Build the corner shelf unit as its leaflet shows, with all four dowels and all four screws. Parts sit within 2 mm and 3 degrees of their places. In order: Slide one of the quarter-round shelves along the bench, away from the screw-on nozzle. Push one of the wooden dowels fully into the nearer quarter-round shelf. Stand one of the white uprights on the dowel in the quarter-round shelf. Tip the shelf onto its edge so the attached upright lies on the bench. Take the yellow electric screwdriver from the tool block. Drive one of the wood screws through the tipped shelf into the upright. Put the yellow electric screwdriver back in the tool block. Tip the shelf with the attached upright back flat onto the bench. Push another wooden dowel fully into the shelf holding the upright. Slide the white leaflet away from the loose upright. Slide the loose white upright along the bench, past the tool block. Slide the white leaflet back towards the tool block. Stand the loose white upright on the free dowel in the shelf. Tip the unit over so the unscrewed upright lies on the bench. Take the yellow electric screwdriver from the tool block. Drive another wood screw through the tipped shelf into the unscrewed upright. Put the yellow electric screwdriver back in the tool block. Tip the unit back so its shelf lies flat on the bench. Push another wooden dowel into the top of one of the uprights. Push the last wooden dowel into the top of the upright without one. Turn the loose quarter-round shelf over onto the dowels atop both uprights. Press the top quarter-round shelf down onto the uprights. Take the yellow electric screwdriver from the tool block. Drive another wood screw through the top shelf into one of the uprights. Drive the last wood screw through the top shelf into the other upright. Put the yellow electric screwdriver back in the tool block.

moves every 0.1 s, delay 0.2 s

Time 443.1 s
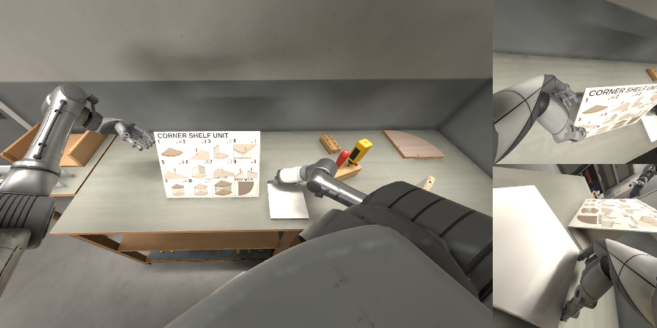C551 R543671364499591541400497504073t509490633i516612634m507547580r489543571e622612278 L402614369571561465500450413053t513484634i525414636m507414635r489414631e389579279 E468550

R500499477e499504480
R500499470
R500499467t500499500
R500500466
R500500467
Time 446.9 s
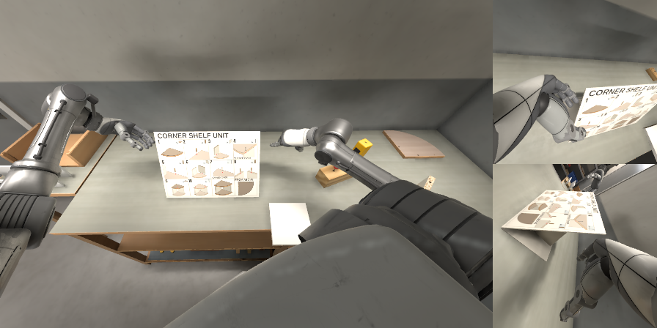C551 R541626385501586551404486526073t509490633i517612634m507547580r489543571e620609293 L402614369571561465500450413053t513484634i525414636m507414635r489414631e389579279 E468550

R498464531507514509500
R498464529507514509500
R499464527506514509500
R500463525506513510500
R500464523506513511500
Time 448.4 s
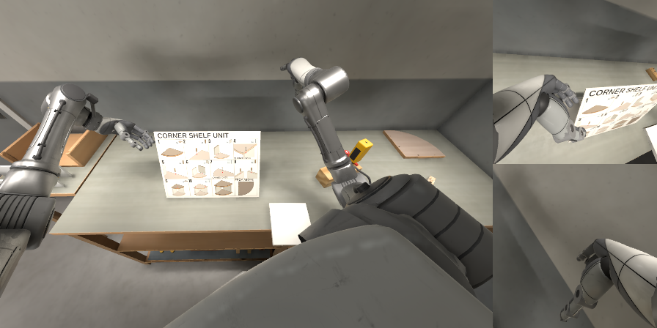C551 R541578421500572569455438564073t509490633i517612634m507547580r489543571e586621321 L402614368571561465500450413053t513484634i525414636m507414635r489414631e389579278 E468550

R500499498 L499507498500499500500
L499516498
L499528498500499500500
L500535498
L500532498
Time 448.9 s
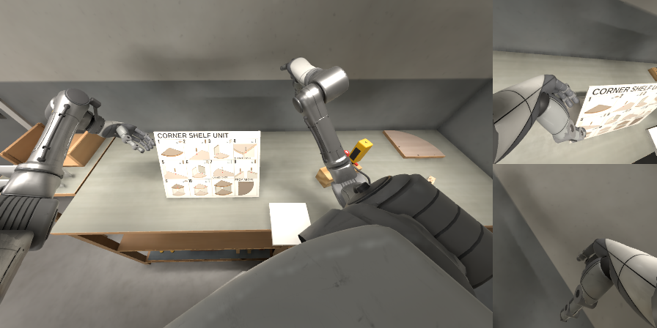C551 R541578421499572569454438564073t509490633i517612634m507547580r489543571e586621321 L401619369571561465501450413053t513484634i525414636m507414635r489414631e389581279 E468550

L500523498
L500511497
L501503497
hold
hold
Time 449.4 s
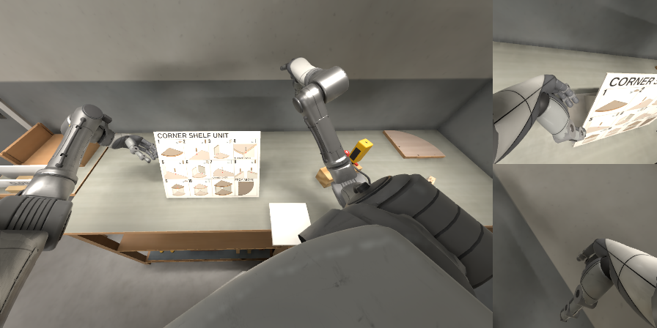C551 R541578421499572569454438564073t509490633i517612634m507547580r489543571e586621321 L401632369571561466501450414053t513484634i525414636m507414635r489414631e393584279 E468550

L505503496
L511507493
L516512490e498517489
L518514488
L519515488
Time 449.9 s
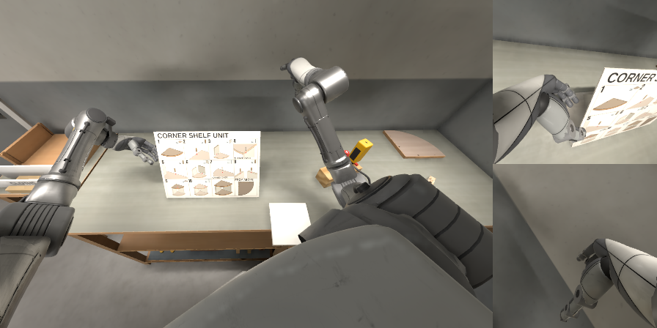C551 R541578421499572569454438564073t509490633i517612634m507547580r489543571e586621321 L404634367571562466502450413053t513484634i525414636m507414635r489414631e393587278 E468550

L519515489
L517513490
L512510492
L506504495
L502501497
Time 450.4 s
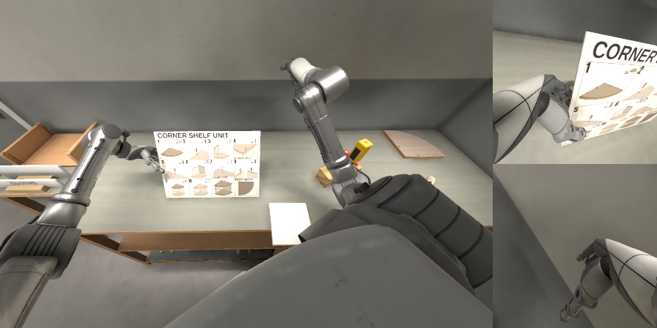C551 R541578421499572569454438564073t509490633i517612634m507547580r489543571e586621321 L414642362571562466502450413053t513484634i525414636m507414635r489414631e392599269 E468550

hold
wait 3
L500498499
L499498499
hold
hold
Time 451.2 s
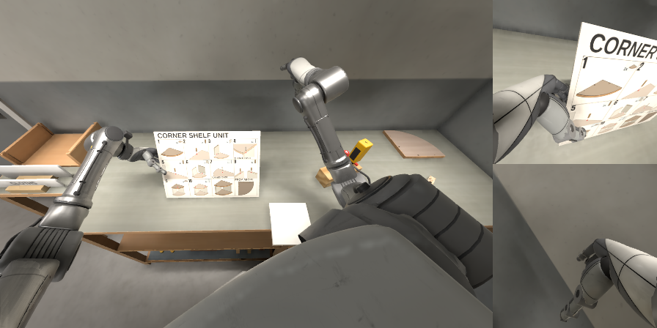C551 R541578421499572569454438564073t509490633i517612634m507547580r489543571e586621322 L415643362571561466502450413053t513484634i525414636m507414635r489414631e393600269 E468550

L500499499
hold
Lt501496500i500504500m500503500r500503500
L500499498t501495500i500505500m500505500r500505500
Lt501495500i500505500
Lt501496500i500506500m500505500r500505500
Lt501496500i500506500m500505500r500505500
Lt501496500i500506500m500505500r500505500
